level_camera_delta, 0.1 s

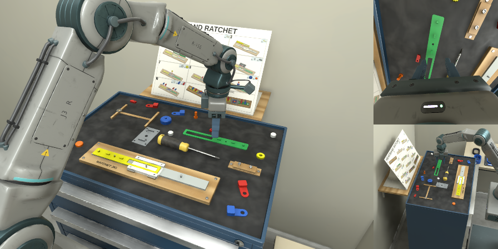R 87 481 674, 1 100 0, -9 0 -100, 48. Base. Camera 538, 0 57 82, 100 0 0

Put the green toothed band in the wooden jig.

R522512508500529500500 B500500500
